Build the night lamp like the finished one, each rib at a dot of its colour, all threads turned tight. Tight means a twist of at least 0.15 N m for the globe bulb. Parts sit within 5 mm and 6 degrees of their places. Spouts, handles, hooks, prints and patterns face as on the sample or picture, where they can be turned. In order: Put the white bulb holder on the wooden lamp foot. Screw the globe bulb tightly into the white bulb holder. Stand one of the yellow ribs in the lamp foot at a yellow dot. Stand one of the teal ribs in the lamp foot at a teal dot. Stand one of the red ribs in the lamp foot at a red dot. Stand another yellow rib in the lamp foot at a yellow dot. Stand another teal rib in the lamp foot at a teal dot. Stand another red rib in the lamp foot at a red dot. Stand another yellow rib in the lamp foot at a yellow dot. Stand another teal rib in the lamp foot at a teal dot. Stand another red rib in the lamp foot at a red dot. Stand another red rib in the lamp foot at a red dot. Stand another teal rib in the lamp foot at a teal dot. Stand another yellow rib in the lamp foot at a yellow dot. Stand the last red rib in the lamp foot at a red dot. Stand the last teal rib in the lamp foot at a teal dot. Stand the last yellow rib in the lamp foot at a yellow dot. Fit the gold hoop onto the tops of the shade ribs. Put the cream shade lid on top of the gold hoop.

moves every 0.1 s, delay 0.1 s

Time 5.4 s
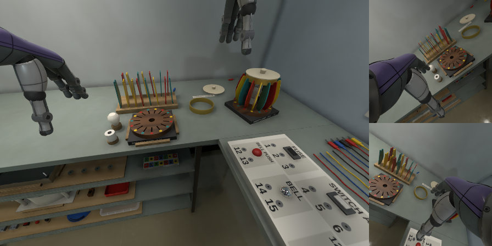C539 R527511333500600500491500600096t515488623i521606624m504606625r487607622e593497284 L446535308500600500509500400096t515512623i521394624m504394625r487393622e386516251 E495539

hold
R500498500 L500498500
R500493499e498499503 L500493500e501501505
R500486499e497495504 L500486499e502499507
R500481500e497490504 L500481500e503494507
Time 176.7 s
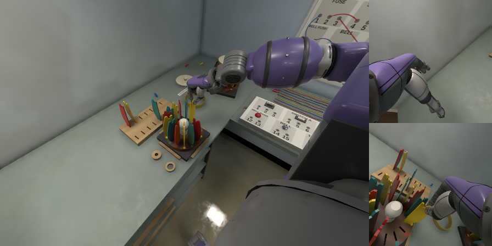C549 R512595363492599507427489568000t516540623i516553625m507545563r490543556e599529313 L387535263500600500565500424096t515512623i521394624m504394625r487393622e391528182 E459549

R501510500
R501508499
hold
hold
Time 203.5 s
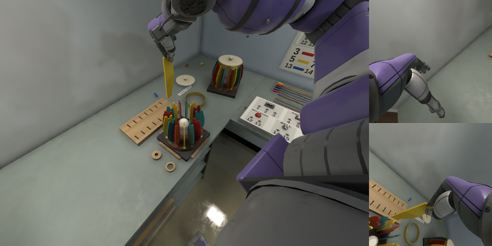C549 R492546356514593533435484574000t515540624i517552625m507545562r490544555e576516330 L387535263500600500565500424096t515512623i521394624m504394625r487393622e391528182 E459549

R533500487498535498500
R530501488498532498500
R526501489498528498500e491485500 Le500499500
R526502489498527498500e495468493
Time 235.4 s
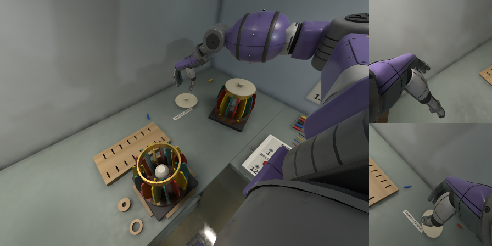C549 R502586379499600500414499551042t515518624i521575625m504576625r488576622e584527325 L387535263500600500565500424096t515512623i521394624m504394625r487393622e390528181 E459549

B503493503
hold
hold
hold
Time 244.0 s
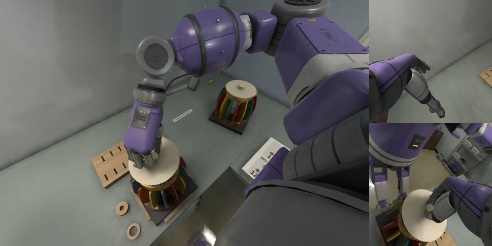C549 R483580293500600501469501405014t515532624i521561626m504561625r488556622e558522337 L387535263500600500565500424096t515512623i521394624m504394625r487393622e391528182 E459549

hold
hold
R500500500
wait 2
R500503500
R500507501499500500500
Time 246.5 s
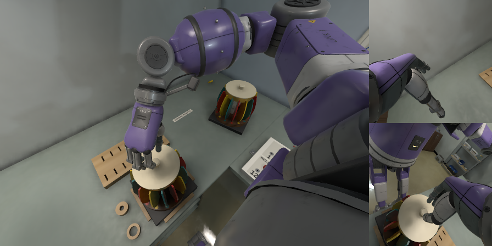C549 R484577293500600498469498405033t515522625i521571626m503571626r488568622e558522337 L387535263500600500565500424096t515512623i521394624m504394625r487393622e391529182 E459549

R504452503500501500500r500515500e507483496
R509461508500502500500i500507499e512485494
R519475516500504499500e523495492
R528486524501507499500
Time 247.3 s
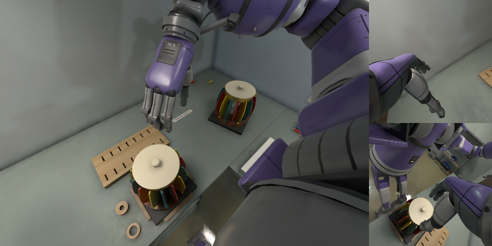C549 R499554308499600499456499410068t515505625i521589625m504588626r488589622e579520329 L386536263500600500565500424096t515512623i521394624m504394625r487393622e391529182 E459549

R517520516
R508526508500502499500
R503523503
R501515500
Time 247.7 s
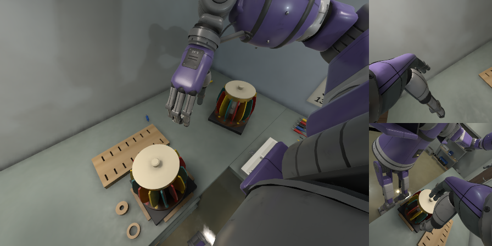C549 R508562315500600500450500413068t515505625i521589625m504588626r488589622e587524324 L386536263500600500565500424096t515512623i521394624m504394625r487393622e391529182 E459549

R500507499
hold
hold
hold
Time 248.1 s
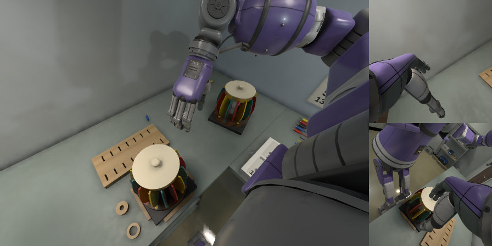C549 R508566315500600500450500413068t515505625i521589625m504588626r488589622e588525324 L386536263500600500565500424096t515512623i521394624m504394625r487393622e391529182 E459549

hold
hold
hold
hold
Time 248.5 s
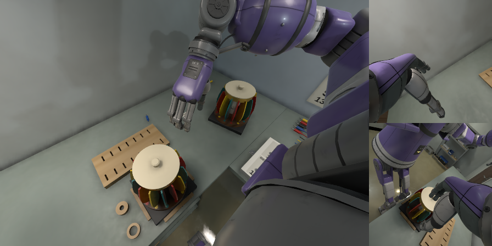C549 R508566315500600500450500413068t515505625i521589625m504588626r488589622e588525324 L386536263500600500565500424096t515512623i521394624m504394625r487393622e391529182 E459549

hold
hold
hold
hold
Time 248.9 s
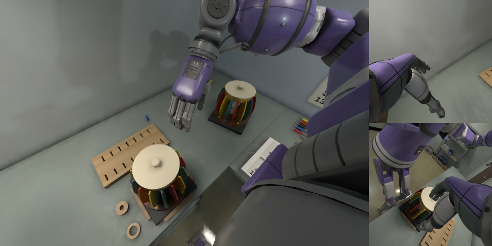C549 R508566315500600500450500413068t515505625i521589625m504588626r488589622e588525324 L386536263500600500565500424096t515512623i521394624m504394625r487393622e391529182 E459549

done
